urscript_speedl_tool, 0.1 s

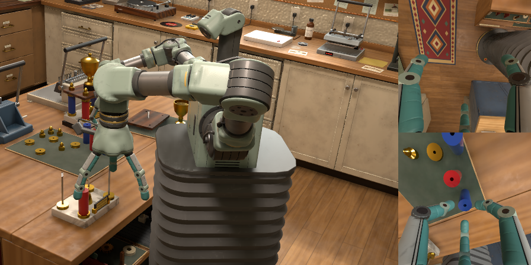R -297 893 1936, 0 100 0, 99 0 14, 45, tips 0 -30 147, 27 15 146, -26 15 147. L -139 603 1010, 0 100 0, -12 0 99, 142, tips 0 82 147, 71 -41 147, -71 -41 147. Base. Camera 1019, 4 41 91, 100 -9 0

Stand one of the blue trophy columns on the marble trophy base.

speedl(in_tool([-0.006, 0.002, 0.080, 0.00, 0.00, 0.00]), a=5) # right
rq_move(175) # right
set_thumb([0.000, 0.000, 0.000]) # right
set_index([0.000, 0.000, 0.000]) # right
set_middle([0.000, 0.000, 0.000]) # right
speedl(in_tool([0.000, 0.000, 0.000, 0.00, 0.00, 0.00]), a=5) # left
rq_move(0) # left
set_thumb([0.000, 0.000, 0.000]) # left
set_index([0.000, 0.000, 0.000]) # left
set_middle([0.000, 0.000, 0.000]) # left
set_base([0.000, 0.000, 0.00])
